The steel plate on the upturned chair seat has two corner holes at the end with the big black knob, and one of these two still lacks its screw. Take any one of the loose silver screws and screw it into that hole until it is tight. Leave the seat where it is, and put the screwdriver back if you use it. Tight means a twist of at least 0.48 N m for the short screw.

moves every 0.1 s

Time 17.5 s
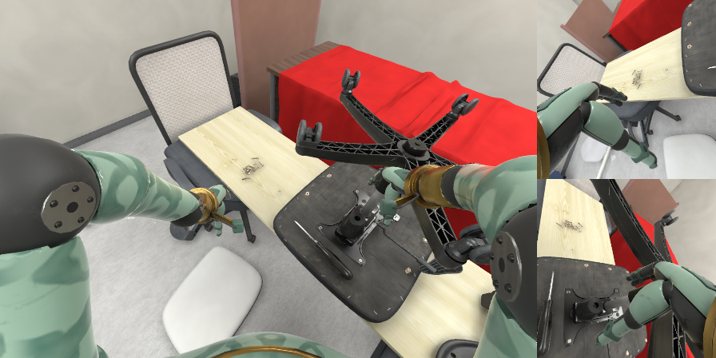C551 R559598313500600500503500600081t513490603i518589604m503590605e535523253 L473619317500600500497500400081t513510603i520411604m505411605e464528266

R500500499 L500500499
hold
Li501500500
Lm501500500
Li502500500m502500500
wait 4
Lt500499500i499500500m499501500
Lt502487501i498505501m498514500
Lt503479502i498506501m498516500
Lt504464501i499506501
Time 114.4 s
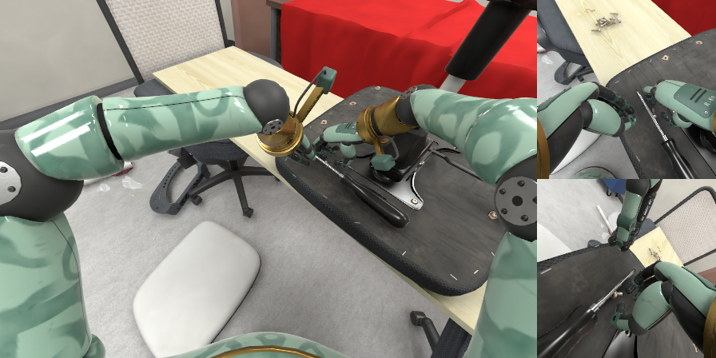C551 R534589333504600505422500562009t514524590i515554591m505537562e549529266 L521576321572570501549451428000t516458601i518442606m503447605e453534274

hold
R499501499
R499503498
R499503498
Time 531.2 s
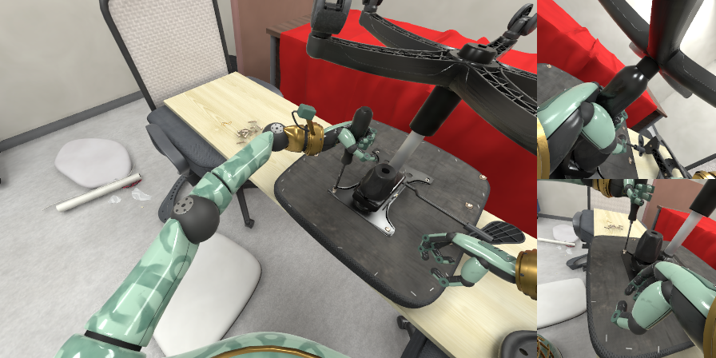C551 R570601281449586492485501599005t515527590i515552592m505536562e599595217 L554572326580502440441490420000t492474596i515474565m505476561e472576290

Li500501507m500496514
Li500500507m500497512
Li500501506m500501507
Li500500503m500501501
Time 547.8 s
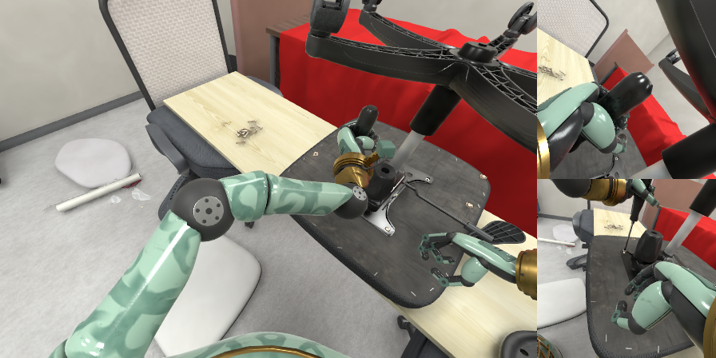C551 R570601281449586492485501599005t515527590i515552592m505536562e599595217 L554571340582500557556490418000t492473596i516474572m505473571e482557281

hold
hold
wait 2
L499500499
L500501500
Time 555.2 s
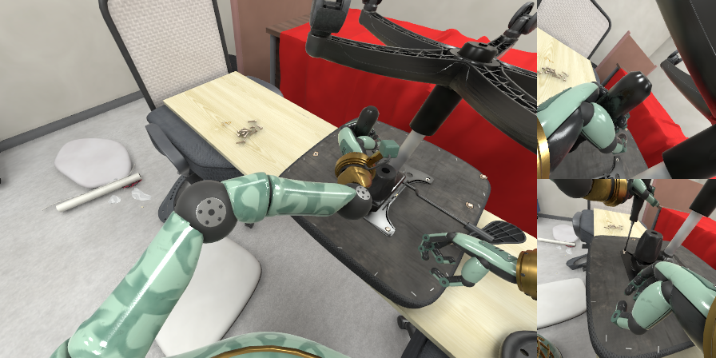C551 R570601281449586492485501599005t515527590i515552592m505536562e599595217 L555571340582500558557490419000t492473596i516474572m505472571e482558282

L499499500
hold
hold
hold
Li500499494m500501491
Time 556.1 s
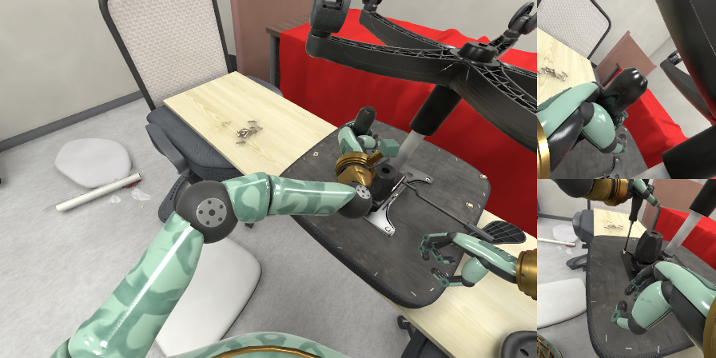C551 R570601281449586492485501599005t515527590i515552592m505536562e599595217 L555571341582500557557490419000t492473596i516473564m505473561e482558281

Li500498494m500498492
Li500498495m500498493
Li501498495m500498493
Li501498495
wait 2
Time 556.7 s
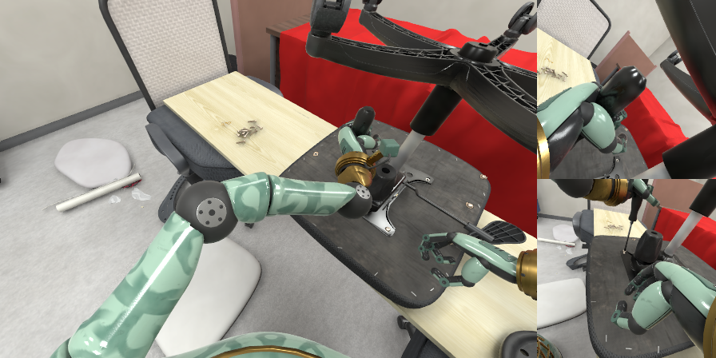C551 R570601281449586492485501599005t515527590i515552592m505536562e599595217 L555571341582500557557490419000t492473596i517471561m505472559e482558281

L500500497500507500500
L501500494500515499500
L501501492500523499500
L502501490500530500500
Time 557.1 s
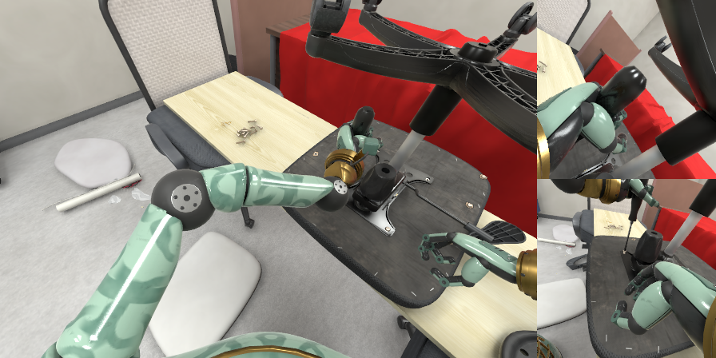C551 R570601281449586492485501599005t515527590i515552592m505536562e599595217 L556571338594500534534491406000t492473596i517471561m505472559e475556285

L501501488500532500500
L500501488500533499500
L499501488499534499500
L498501488500533500500
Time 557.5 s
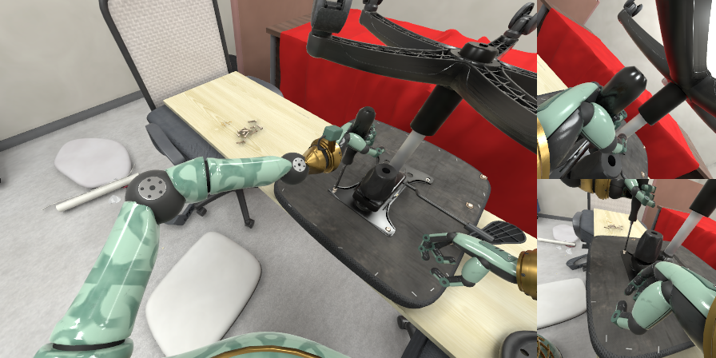C551 R570601281449586492485501599005t515527590i515552592m505536562e599595217 L557571331599501484484490402000t492473596i517471561m505472559e463563290

L496501489500532500500
L493502492500531500500
L493502493499526499500
L495501492499519498500
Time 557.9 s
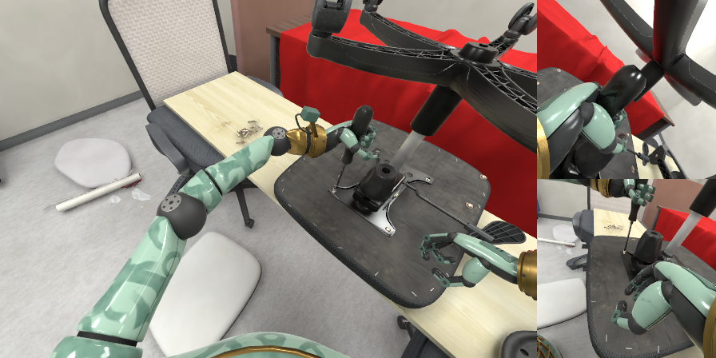C551 R571601281449586492485501599005t515527590i515552592m505536562e599595217 L555571327584501446446490416000t492473596i517471561m505472559e467576291

L497501494499511498500
hold
hold
hold
Li500502505m500501507
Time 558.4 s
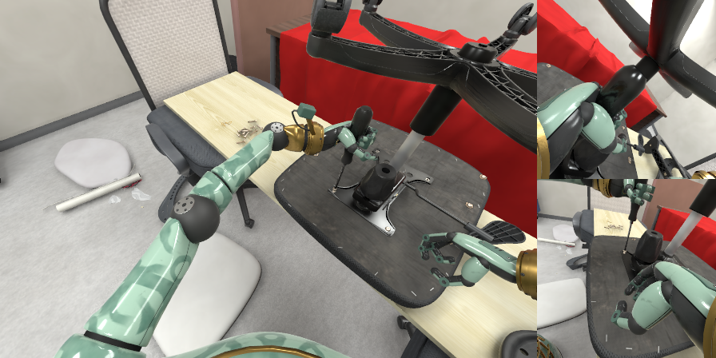C551 R570601281449586492485501599005t515527590i515552592m505536562e600595218 L554571326580501440441490420000t492473596i517471561m505472559e473576290

Li500502506m500499510
Li500501506m500497512
Li500500507m500496512
Li500501506m500501506
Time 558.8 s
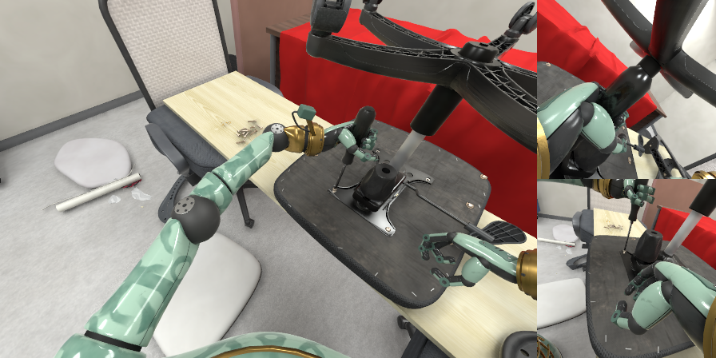C551 R570601281449586492485501599005t515527590i515552592m505536562e599595217 L554572326580500440441490420000t492473596i517473569m505470572e472576289

Li500501504m500504501
Li500501500m500503497
Lm500501497
hold
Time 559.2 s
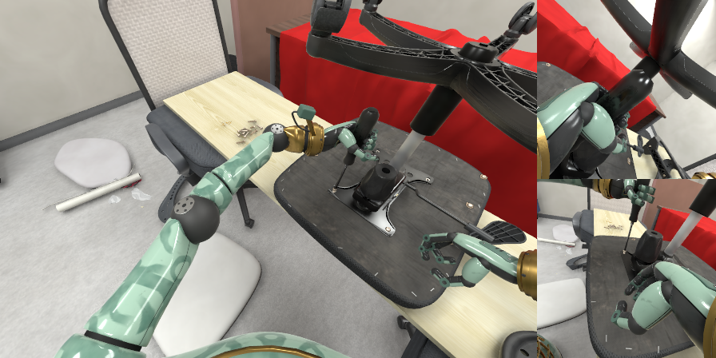C551 R570601281449586492485501599005t515527590i515552592m505536562e599595217 L554572326580500440441490420000t492473596i517474572m505473573e472576289

Li499500500
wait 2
Lm500499499
hold
L498500497
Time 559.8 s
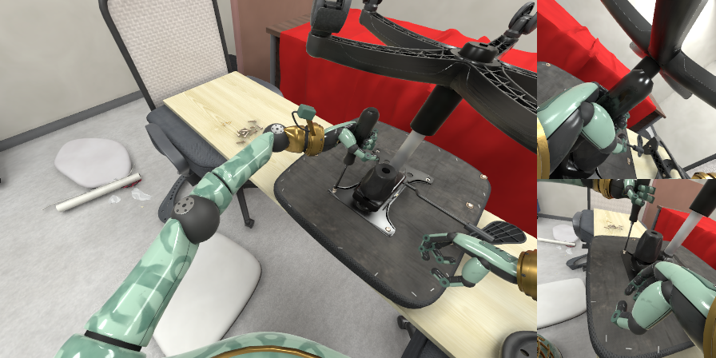C551 R570601281449586492485501599005t515527590i515552592m505536562e599595217 L554572326580500440441490420000t492473596i516474572m505472571e472576289

L498500496
hold
hold
hold
L500499501501491500500
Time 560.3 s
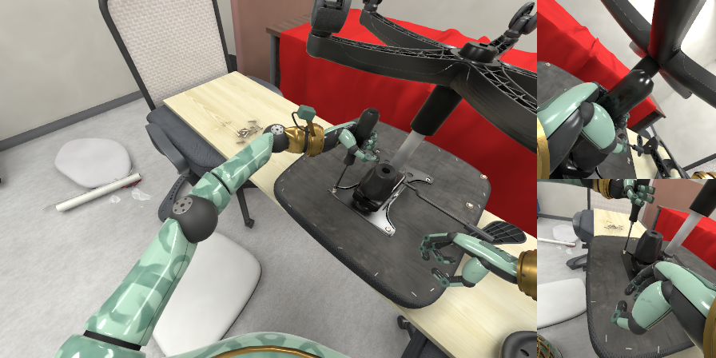C551 R570601281449586492485501599005t515527590i515552592m505536562e599595217 L554572326580500440441490420000t492473596i516474572m505472571e472576289

L502499503501481500500
L502498505500473500500
L504497506500467500500
L503498508500463499500e509445491
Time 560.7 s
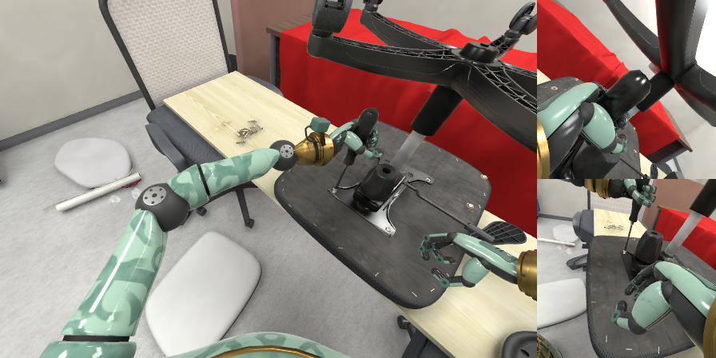C551 R570601281449586492485501599005t515527590i515552592m505536562e599595217 L557571329595501468469490406000t492473596i516474572m505472571e461568291

L500499512500460499500m500500501e529451483
L497500514500458500500e542466478
L495500514501458500500e547486478
L495500510501465501500e538506486
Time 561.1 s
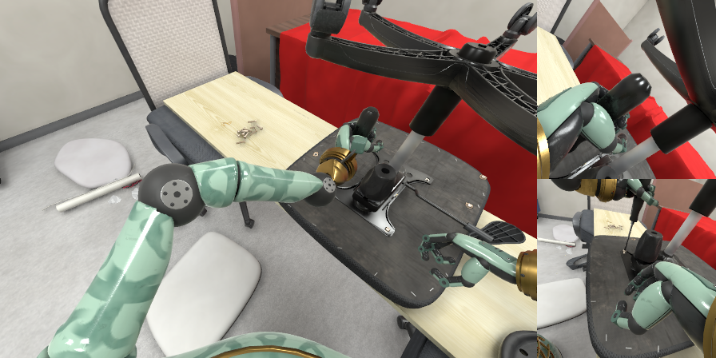C551 R570601281449586492485501599005t515527590i515552592m505536562e599595217 L556571338594499535535491407000t492473596i516474572m505472571e475553283

L496501505500474501500e528516492
L497501502499485500500e518514496
hold
L499500499500499500500
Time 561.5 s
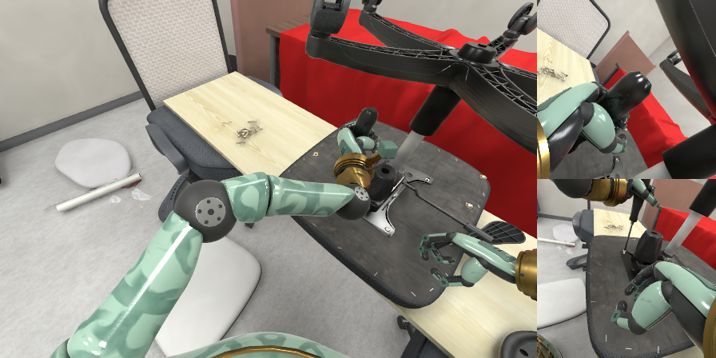C551 R570601281449586492485501599005t515527590i515552592m505536562e599595217 L554572340582500557557491418000t492473596i516474572m505472571e482557282

hold
Li500499495m500500495
Li500499494m500501490
Li500499494
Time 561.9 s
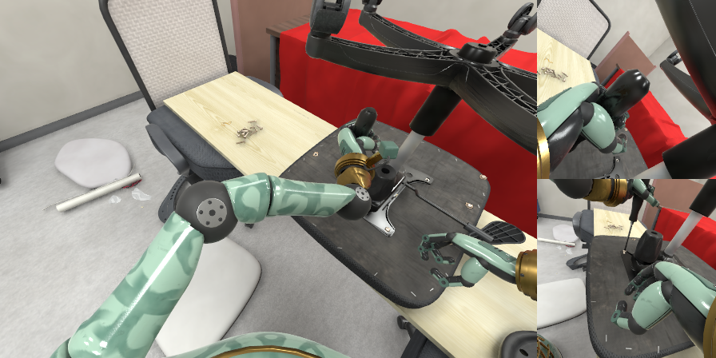C551 R570601281449586492485501599005t515527590i515552592m505536562e599595217 L555572341582500557557491418000t492473596i516473568m505472567e482558281

Li500499494m500499492
Li500499494m499499492
Li501499494m499499492
Li501498494m499499491
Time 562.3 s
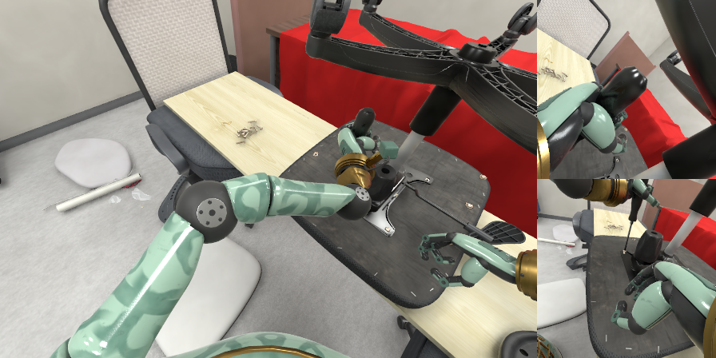C551 R570601281449586492485501599005t515527590i515552592m505536562e599595217 L555572340582500557557491418000t492473596i516472562m504472560e482558281

hold
Li501497495
Li500497496
hold
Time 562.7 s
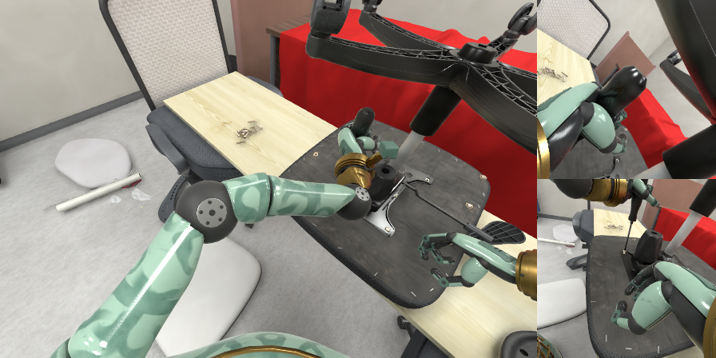C551 R570601281449586492485501599005t515527590i515552592m505536562e599595217 L555572340582500557557491418000t492473596i517471562m504473559e482558281

hold
hold
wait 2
L499500500
hold
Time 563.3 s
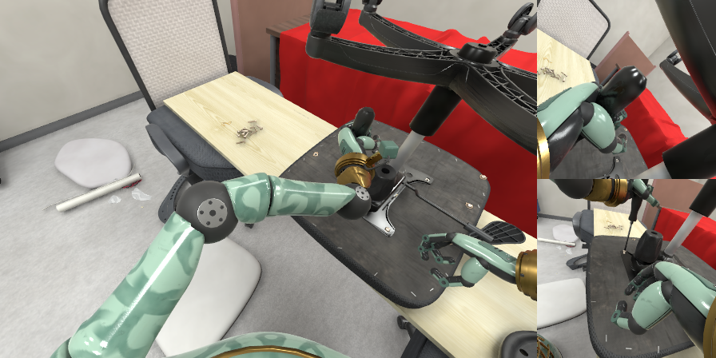C551 R570601281449586492485501599005t515527590i515552592m505536562e599595217 L555572341582500557557491418000t492473596i516471562m504473559e482558281

hold
L500500497500507499500
L501500495500515499500
L501501492500523500500
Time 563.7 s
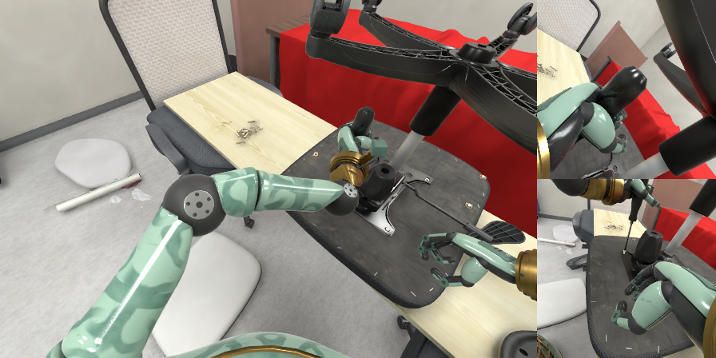C551 R570601281449586492485501599005t515527590i515552592m505536562e599595217 L555572340588500548548491413000t492473596i516471562m504473559e479557283

L501501490500529500500
L501501488499532499500
L501501487499533499500
L499501487500534500500
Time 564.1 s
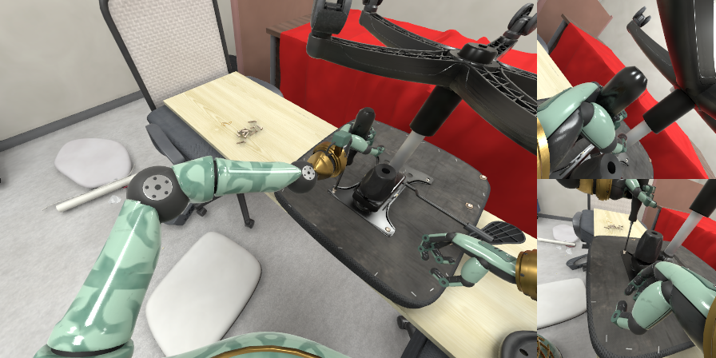C551 R570601281449586492485501599005t515527590i515552592m505536562e599595217 L557572333600500497497490401000t492473596i516471562m504473559e466559289

L498501488500534500500
L495501490500532500500
L493501492500531499500
L493501493500526499500
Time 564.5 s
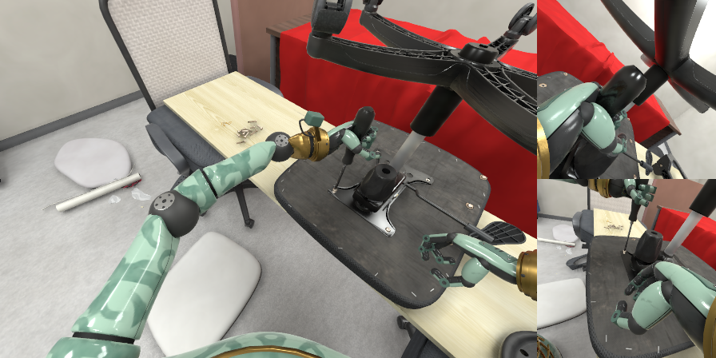C551 R571601281449586492485501599005t515527590i515552592m505536562e599595217 L556572328590502456456490411000t492473596i516471562m504473559e464576291

L494501493499519499500
L496501494499510498500
hold
hold
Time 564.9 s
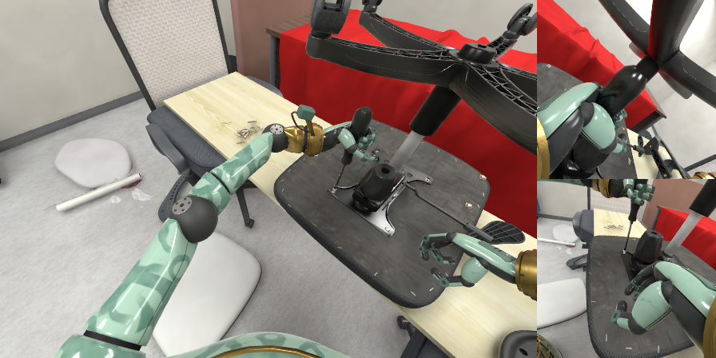C551 R570601281449586492485501599005t515527590i515552592m505536562e599595217 L554572326581501441441490420000t492473596i516471562m504473559e472577290

hold
Li500502505m500502507
Li500501506m500499510
Li500501506m500497512
Li500500506m500497511
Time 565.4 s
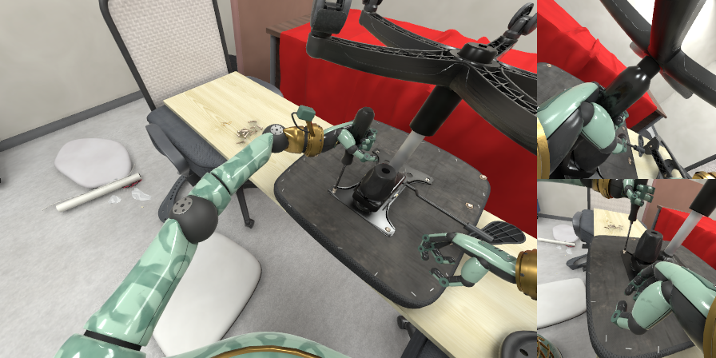C551 R570601281449586492485501599005t515527590i515552592m505536562e599595217 L554572326581500441441490420000t492473596i516472567m504473567e472577289

Li500501506m500502506
L499499497500500500500m500503501
Li500501501m501502498
Li500501499m501500498
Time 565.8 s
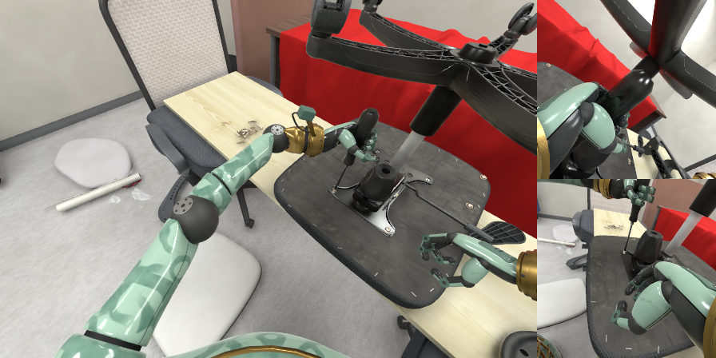C551 R570601281449586492485501599005t515527590i515552592m505536562e599595217 L554572326581500441441490420000t492473596i516473573m504474573e472577289

hold
Lm500499499
hold
Lm500499500
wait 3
L497500497
hold
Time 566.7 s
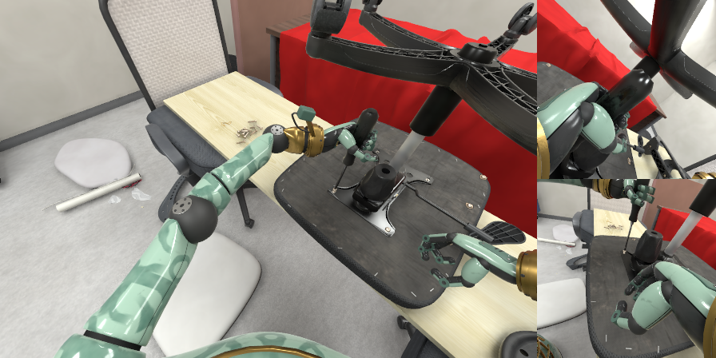C551 R570601281449586492485501599005t515527590i515552592m505536562e599595217 L554572326581500441441490420000t492473596i516474572m505473571e471577289

hold
hold
L500499500500491500500
L502499503500482500500
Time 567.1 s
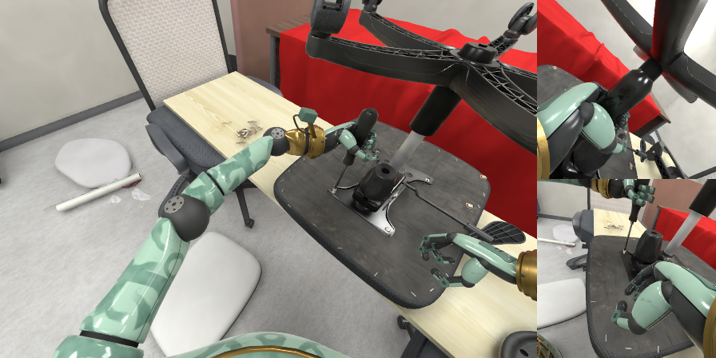C551 R570601281449586492485501599005t515527590i515552592m505536562e599595217 L555572326584500445446490417000t492473596i516474572m505473571e468577290

L503498505500473500500
L505497506500467500500
L503497507500463499500e509445491
L499499512501460499500e531449482
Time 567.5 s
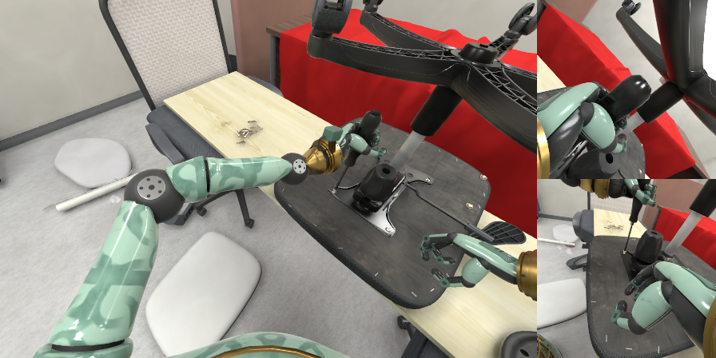C551 R570601281449586492485501599005t515527590i515552592m505536562e599595217 L557571332600500496496489401000t492473596i516474572m505472571e463562290

L496501515501458500500e543465477
L495499514501458500500e547487478
L496501510500465501500e539507486
L497501505499474501500e528517493
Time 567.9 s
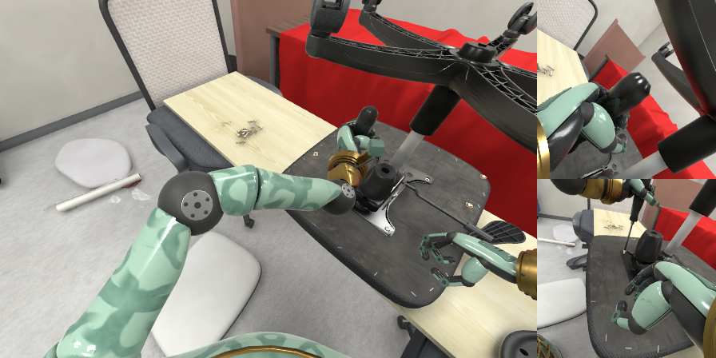C551 R570601281449586492485501599005t515527590i515552592m505536562e599595217 L555571340587500550549491414000t492473596i516474572m505472571e478554282

L497501502499485500500e517515497
hold
L498500499500499500500
hold
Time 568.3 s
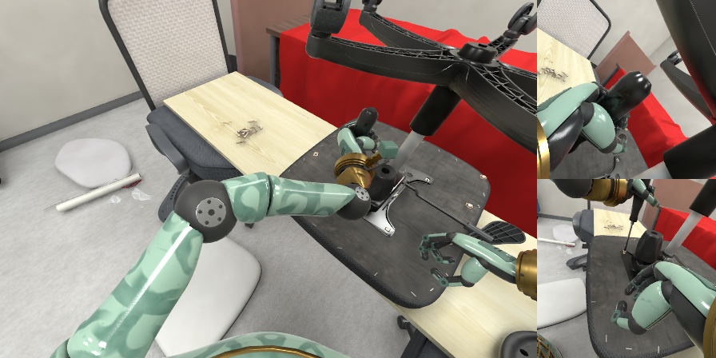C551 R570601281449586492485501599005t515527590i515552592m505536562e599595217 L554572340582500557557490419000t492473596i516474572m505472571e482557281

hold
Li500500494m500501491
hold
Li500499494m500500491
Li500498495m500499493
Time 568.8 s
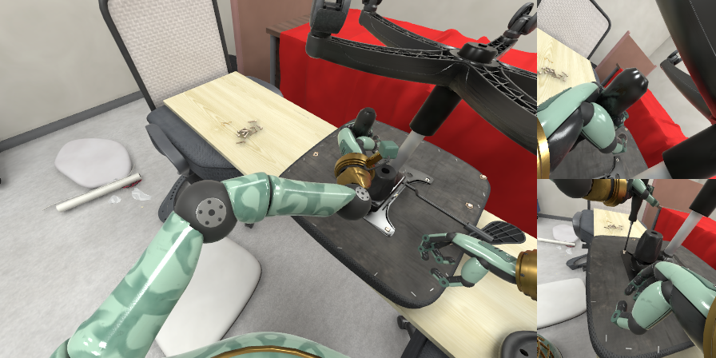C551 R570601281449586492485501599005t515527590i515552592m505536562e599595217 L555572340582500557557490418000t492473596i516473566m505473563e482557281

Li500498495m499498493
Li499498495m499498492
Li499498495
L499500499i499498495m499498493
Li500498495
hold
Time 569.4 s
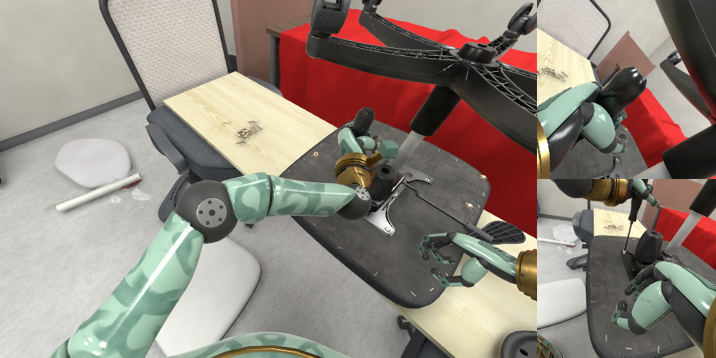C551 R570601281449586492485501599005t515527590i515552592m505536562e599595217 L555572341582500557557490418000t492473596i516471562m504472560e482557282

hold
L500500497500507499500
L501500495500515499500
L501501492500523500500
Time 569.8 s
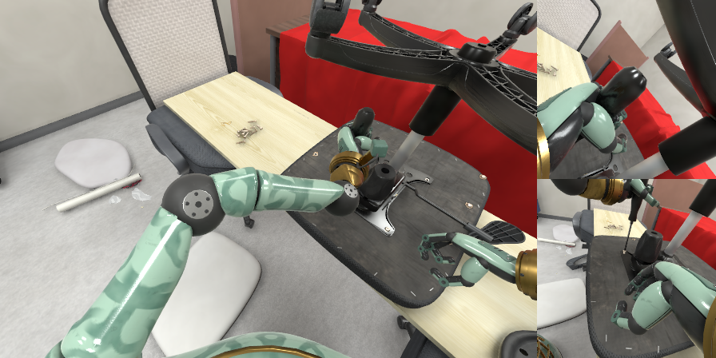C551 R570601281449586492485501599005t515527590i515552592m505536562e599595217 L555571339588500548548490413000t492473596i516471562m504472559e479556283

L501501490500529500500
L501501489500532499500
L501501488500534499500
L499501487500534500500
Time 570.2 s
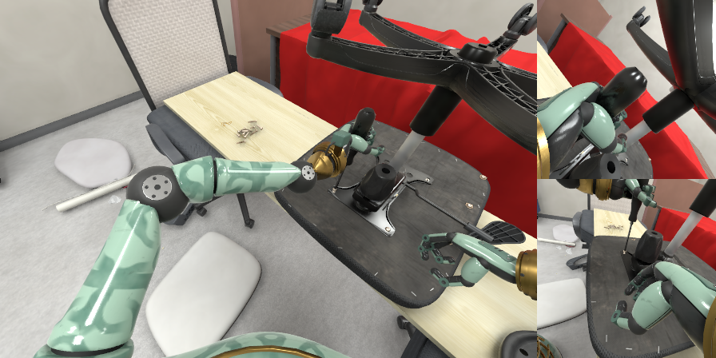C551 R570601281449586492485501599005t515527590i515552592m505536562e599595217 L557571333600500497497490401000t492473596i516471562m504472559e465559289

L497501488500533500500
L495501490500533500500
L493502492500531500500
L493502493500525499500
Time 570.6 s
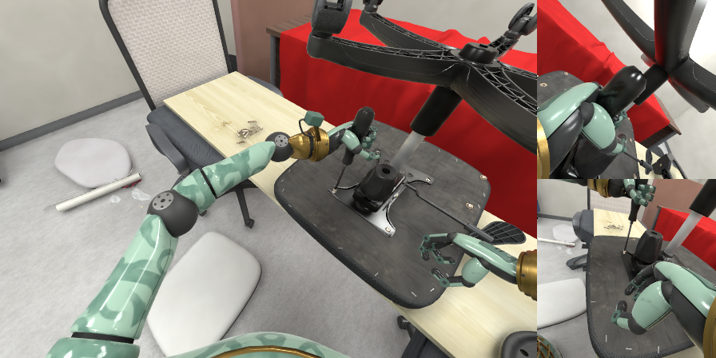C551 R571601281449586492485501599005t515527590i515552592m505536562e599595217 L555572327588502452452489413000t492473596i516471562m504472559e464576291

L495502493500519498500
L497501495499511498500
L498502497
hold
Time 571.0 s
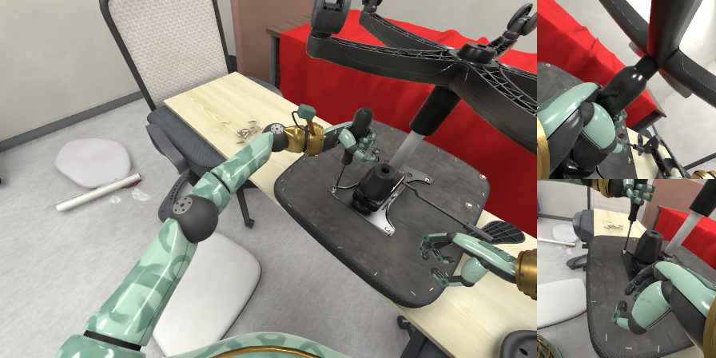C551 R570601281449586492485501599005t515527590i515552592m505536562e599595217 L554572326580501440441490420000t492473596i516471562m504472559e472576290

hold
Li500502505m500501507
Li500501506m500499510
Li500501506m501497512
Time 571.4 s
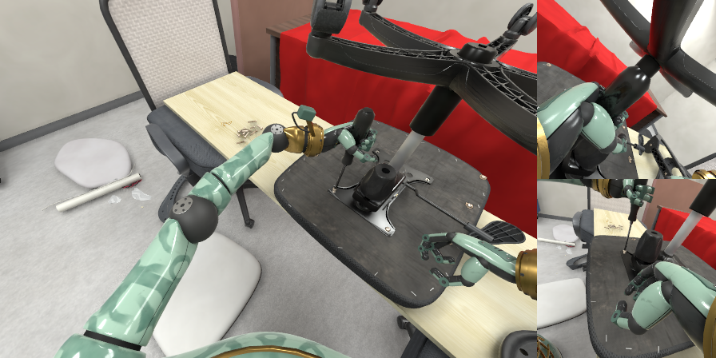C551 R570601281449586492485501599005t515527590i515552592m505536562e599595217 L554572326580501440441490420000t492473596i516473567m504472566e472576290

Li500500506m501497511
Li500501506m500501506
L498498497i500501504m500503501
Li500501501m500502498
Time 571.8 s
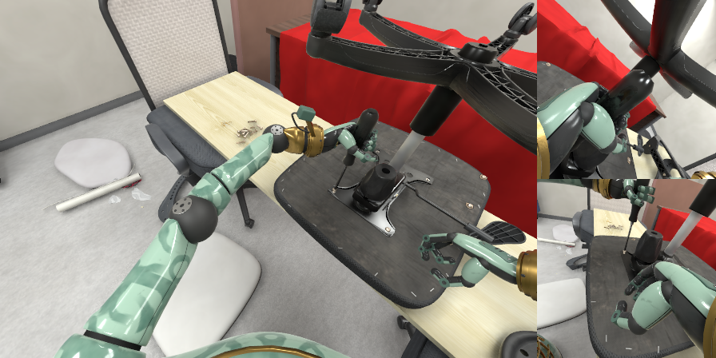C551 R570601281449586492485501599005t515527590i515552592m505536562e599595217 L554572326580500440441490420000t492473596i516473573m504473574e471577289

Li500501499m500501497
hold
Lm500500499
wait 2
L500500500501491500500m500499500
L502499503501481500500
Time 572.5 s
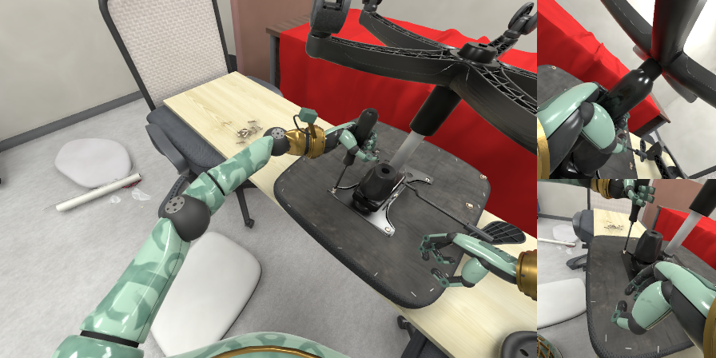C551 R570601281449586492485501599005t515527590i515552592m505536562e599595217 L555572326584500445445490417000t492473596i516474572m504473571e468577290

L502498505500473500500
L504497506500467500500
L504497507500463499500e511444491
L500499512500460499500e532448481
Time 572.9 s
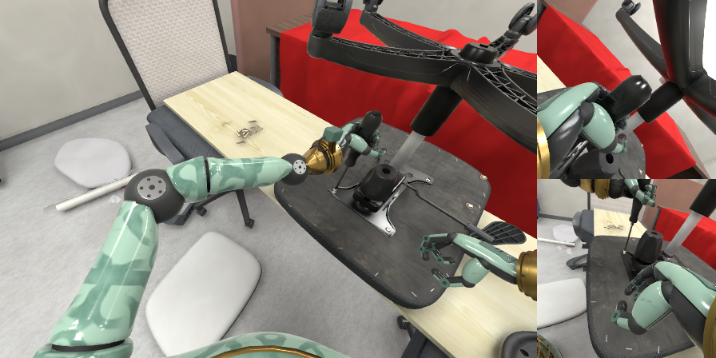C551 R570601281449586492485501599005t515527590i515552592m505536562e599595217 L558571332600500496496490401000t492473596i516474572m504472571e463562290

L496501515500458500500e544464476
L495499514501458500500e545488479
L496500510501465501500e537509488
L496502506499474501500e528517493
